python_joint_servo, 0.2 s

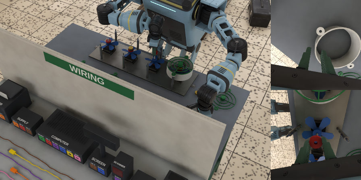R joints 107 2 -85 109 -85 96 -4, 301 60 153, -9 -4 -99, 93 36 -10, 31. L joints 116 55 -109 61 -80 80 -44, 563 512 99, 0 0 -100, -75 -66 0, 26. Torso joints 459. Base. Camera 1610 856 1445, -56 -40 -73, -59 81 1
right.servo_j([1.870, 0.035, -1.487, 1.897, -1.491, 1.676, -0.069])
right.gripper.move(0.031)
left.servo_j([2.025, 0.960, -1.902, 1.073, -1.401, 1.388, -0.762])
left.gripper.move(0.026)
torso.move(0.459)
base.move(0.000, 0.000, 0.000)

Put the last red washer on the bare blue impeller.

right.servo_j([1.846, 0.042, -1.512, 1.907, -1.525, 1.653, -0.071])
right.gripper.move(0.028)
